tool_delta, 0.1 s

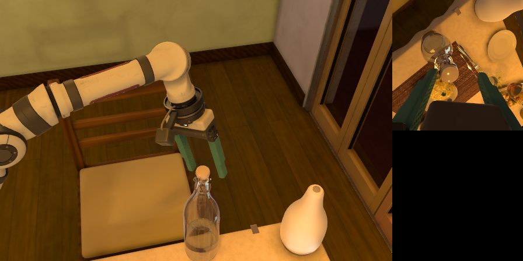R 19 628 488, 25 96 -14, 84 -29 -46, 60. Camera 1724, 0 73 68, 100 0 0

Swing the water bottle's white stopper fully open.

R500514504505500500500
